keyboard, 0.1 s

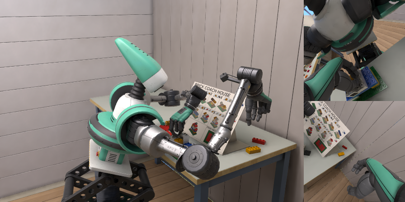R 378 396 1023, 0 100 1, 66 0 75, 44, tips 15 17 124, 24 77 125, 6 77 125, -10 40 66, -22 39 60. L 117 565 1289, -1 100 0, 89 1 46, 9, tips 15 -34 125, 24 -58 125, 6 -57 124, -10 -40 66, -22 -39 59. Base. Camera 1426, 0 30 96, 100 1 0

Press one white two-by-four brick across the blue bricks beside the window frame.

L> d1 f3 z2 middle 1 -1 0
